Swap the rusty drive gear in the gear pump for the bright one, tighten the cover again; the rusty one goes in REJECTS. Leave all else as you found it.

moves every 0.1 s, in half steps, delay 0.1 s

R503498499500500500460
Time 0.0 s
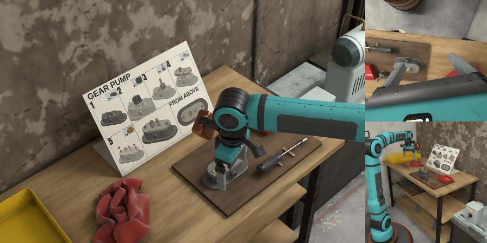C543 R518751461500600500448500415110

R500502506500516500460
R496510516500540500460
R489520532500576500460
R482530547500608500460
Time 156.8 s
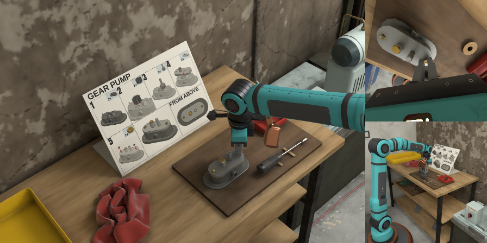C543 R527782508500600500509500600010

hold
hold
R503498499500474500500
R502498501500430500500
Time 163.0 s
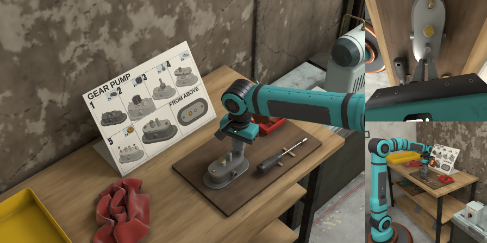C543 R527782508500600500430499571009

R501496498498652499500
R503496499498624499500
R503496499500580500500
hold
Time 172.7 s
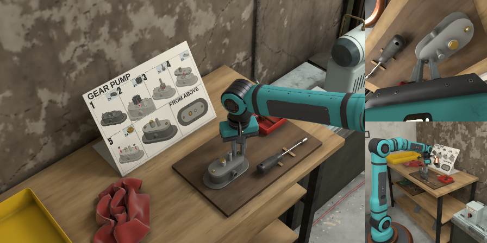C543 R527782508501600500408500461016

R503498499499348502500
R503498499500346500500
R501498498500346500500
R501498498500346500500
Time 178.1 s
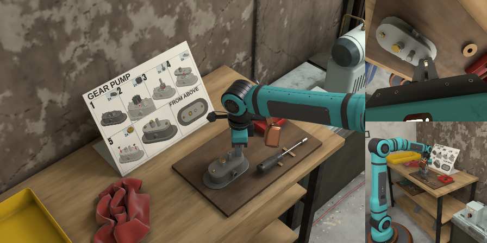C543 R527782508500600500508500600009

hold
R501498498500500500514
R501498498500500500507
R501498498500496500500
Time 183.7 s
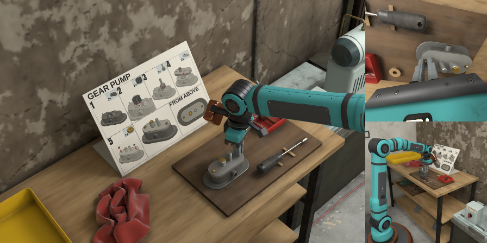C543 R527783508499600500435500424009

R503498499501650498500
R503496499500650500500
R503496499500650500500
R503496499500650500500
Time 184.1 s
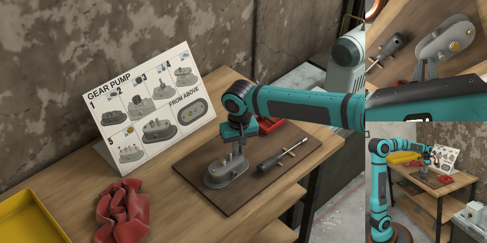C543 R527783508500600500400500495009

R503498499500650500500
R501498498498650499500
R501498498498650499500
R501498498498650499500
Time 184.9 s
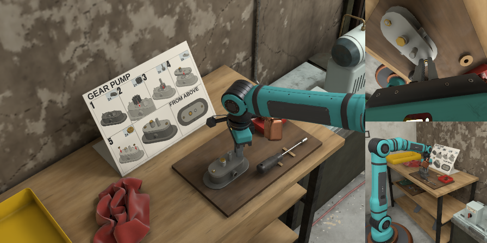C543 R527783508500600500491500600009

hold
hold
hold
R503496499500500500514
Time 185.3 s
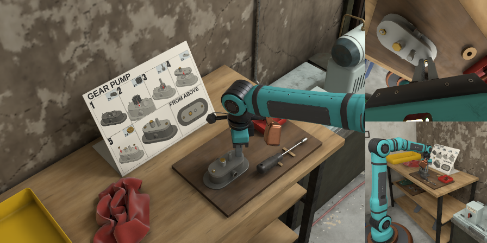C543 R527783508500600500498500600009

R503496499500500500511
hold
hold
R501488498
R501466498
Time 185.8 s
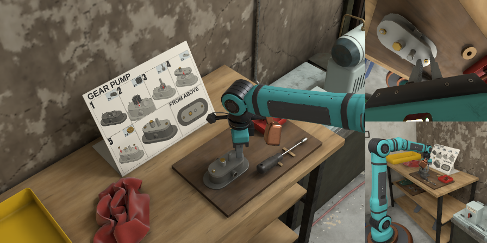C543 R527782508500600500498500600020

R510442496500494494500
R532426492502478479500
R556430485505460463500
R580452480510442446500
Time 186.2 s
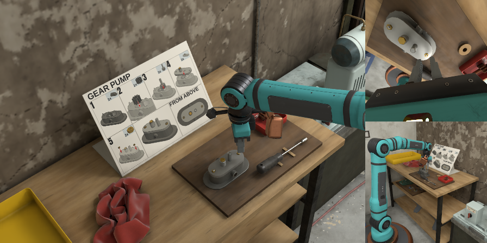C543 R531773507508600501489499599020

R594474479518432436537
R598492478524426432500
R592508482529430436500
R578536485529440447500
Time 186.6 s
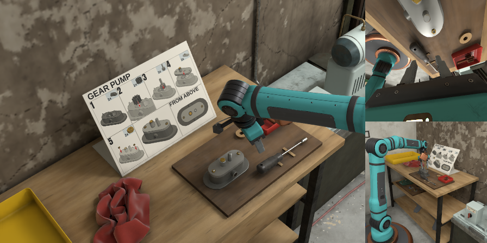C543 R545770504536591520454499589057

R559556490523456462500
R535566495514474478500
R516556498
R505536498503496497500
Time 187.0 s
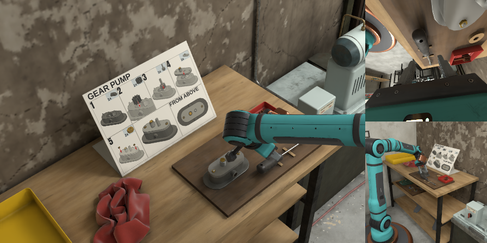C543 R552779503546581536438500578057

R503516499
hold
hold
hold
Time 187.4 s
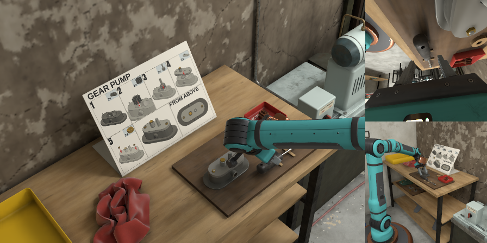C543 R552782503546581537437500578057

R503516499
R503534499
R503550499
R503552499
R503546499
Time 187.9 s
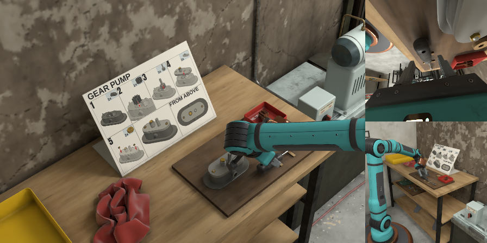C543 R552787503546581537437500578057

R501536498
R501522498
hold
hold
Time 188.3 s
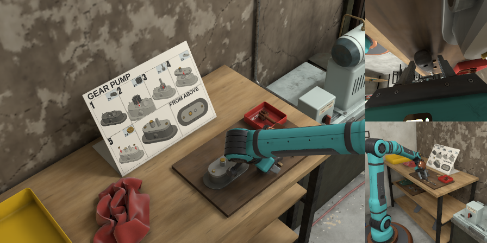C543 R552793502546581537437500578057

hold
hold
R502498501500500500460
R502498501500500500460
R502498501500500500460
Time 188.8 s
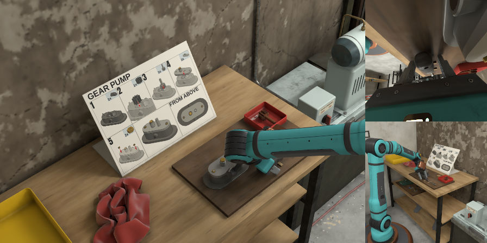C543 R552793502546581537437500578037

R503498499500500500490
R503486499500500500490
R503464499500500500490
R495432496497498503500
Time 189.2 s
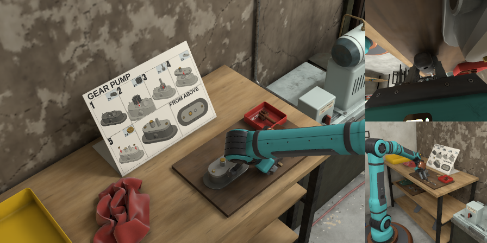C543 R552792503546581537437500578033

R485400489491496511500
R469380480483494521500
R457372473473492532500
R450374470466492540500
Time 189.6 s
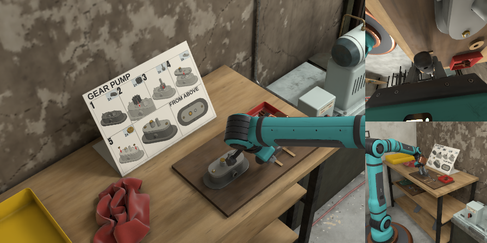C543 R548776500537587532435500576033

R447382471460490544500
R449386476457490545500
R453390482456490547500
R457394488456490547500
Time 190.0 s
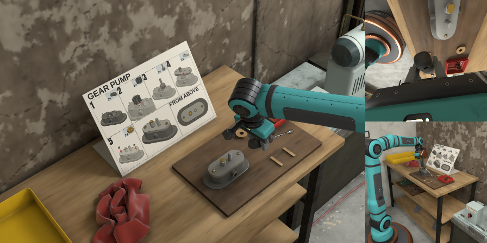C543 R540758496514598512431501573033

R461398494456490547500
R465404500455488544500
R467410506455488544500
R471416512454488543500
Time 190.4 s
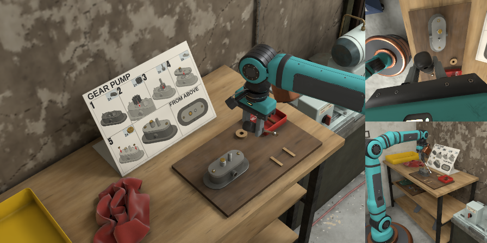C543 R534743496490599489427500568033

R473422519452490543500
R475428522452490541500
R476436527453490539500
R477448529454490537500
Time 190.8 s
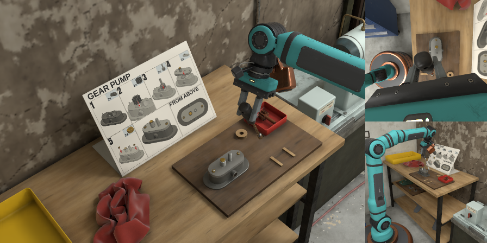C543 R530732499470588464423500564033

R479458530455490535500
R481476529461492531500
R485496526468494525500
R490514519475496518500
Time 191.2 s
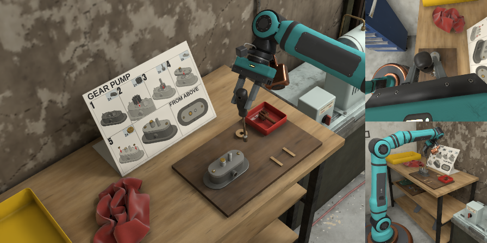C543 R527727504458571444420500560033

R493526510484496513500
R498530506491498507500
R500526500
R501518498
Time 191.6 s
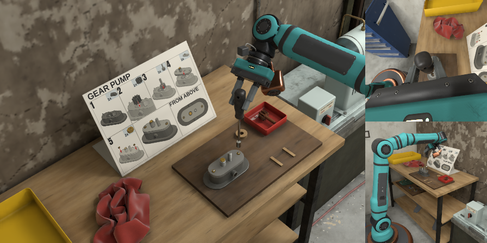C543 R526732506455565438419500559033

R501510498
hold
hold
hold
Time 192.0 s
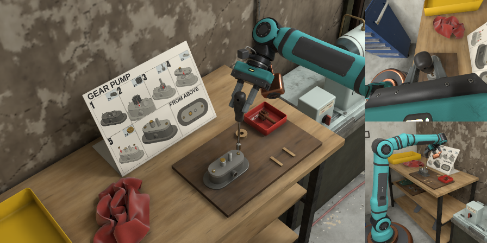C543 R526733506455565438419500559033

hold
R503506497
R505514498500498500500
R505518498
R505518498
R503512497
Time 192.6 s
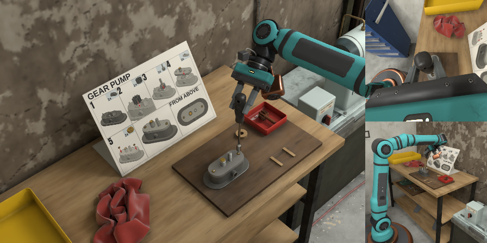C543 R526735506455564438419500559033

R502508496
R499504497
R499502497
R497502497
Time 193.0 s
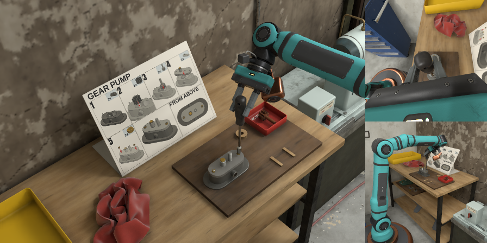C543 R526737505455565438419500559033

hold
R498500495500494500500
R497500497499492502500
R499500497499500502500
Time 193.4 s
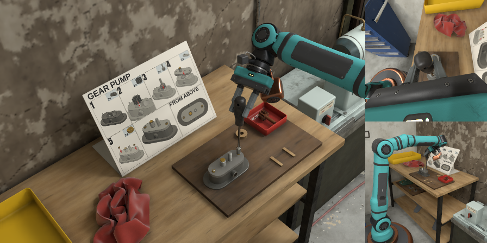C543 R526738505456565438418500558033

R500502500499514502500
R504500500501518503500
hold
R503498499
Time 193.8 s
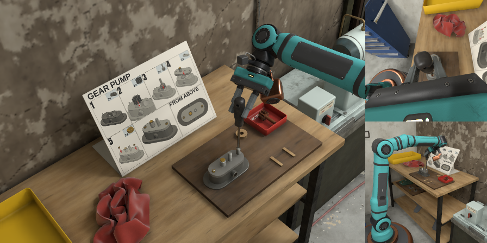C543 R526738505453564440421500562033

R501498498501502498500
hold
hold
hold
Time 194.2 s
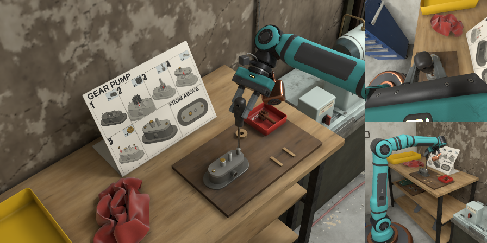C543 R526738505452564440422500563033

R503498499501502498500
R501500498501506498500
R500502500501518498500
R500502500501532498500
R499500502501544498500
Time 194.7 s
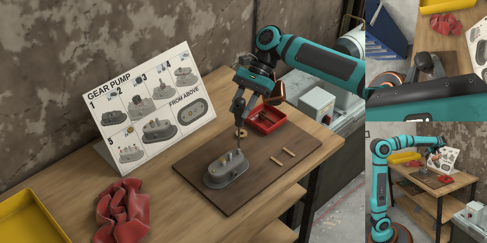C543 R525738506449564443425500566033

R499500502501550498500
R497502503501554498500
R498502504499554497500
R498502504498554499500
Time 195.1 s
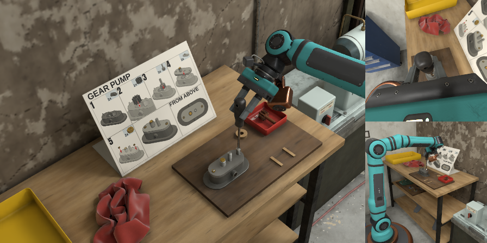C543 R525739506436564458444499583033

R498502504498554499500
R498502504498554499500
R499502502498552499500
R500500500498538499500
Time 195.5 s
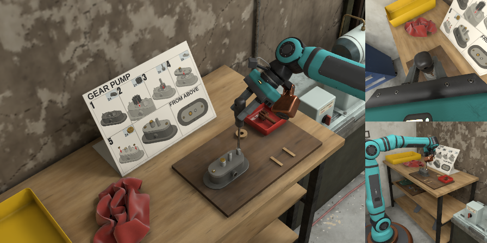C543 R525739507427564477469499595033

R500500500498524499500
hold
hold
hold
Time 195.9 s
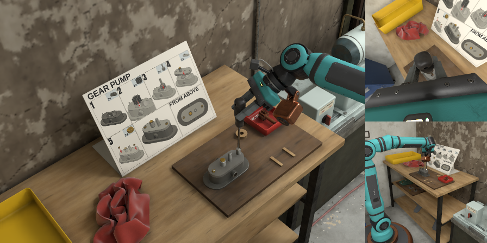C543 R524739507425565486481499598033

hold
R502496496500492500500
R502486494500482500500
R502448494500480500500
R497412492500482500500
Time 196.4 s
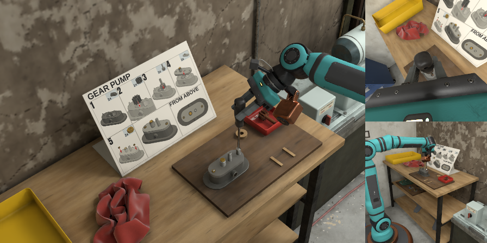C543 R524738507426565482476500597033

R480404474499470502500
R459424454499452502500
R442456441499436502500
R436480436499430502500
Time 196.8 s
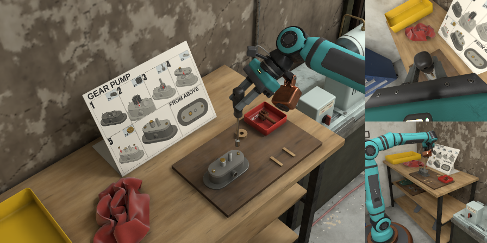C543 R521725503430565470460500592033

R440492436499430502500
R445496440497436501500
R452500445498442499500
R457504452498448499500
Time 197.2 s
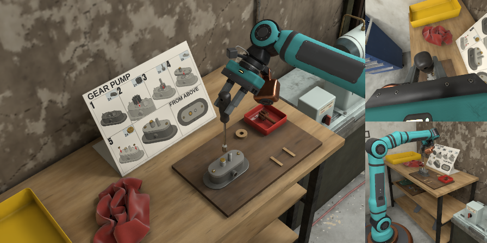C543 R512724494445565447430500572033

R466516462500460500500
R475530472499470502500
R487538484499482502500
R495540491
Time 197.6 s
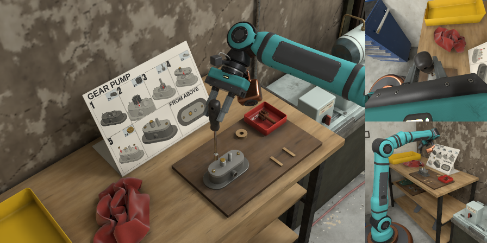C543 R506727489458565436417500555033

R500534496
R501526498
R501514498
hold
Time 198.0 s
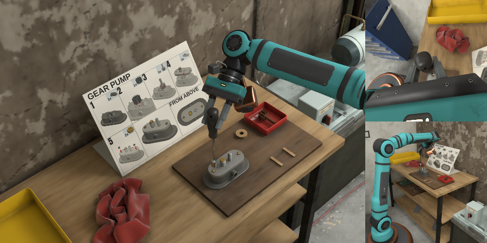C543 R505732488459564435415500553033

hold
hold
R502506501503502499500
R502516501503504499500
R502520501
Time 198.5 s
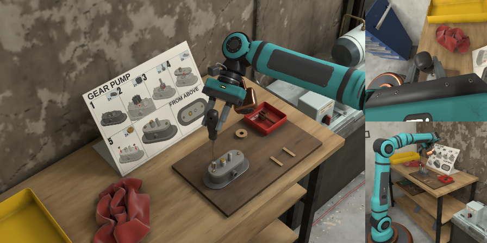C543 R505734488459565435415500553033

R500518500
R500512500
R501508498
R501504498
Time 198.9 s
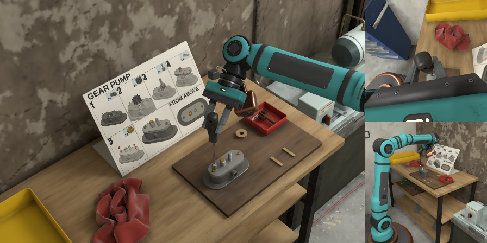C543 R505737488459565436416500554033

R501502498
R499502497
R497502497
R497500497500494500500
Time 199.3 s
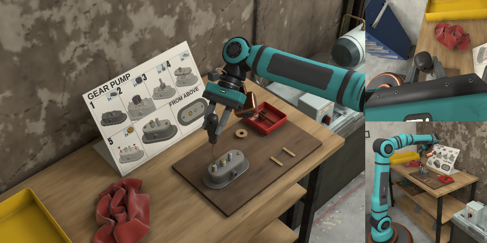C543 R505738488459565436416500554033

R497500497500492500500
R501500498499500502500
R503502499499514502500
R504502500499518502500
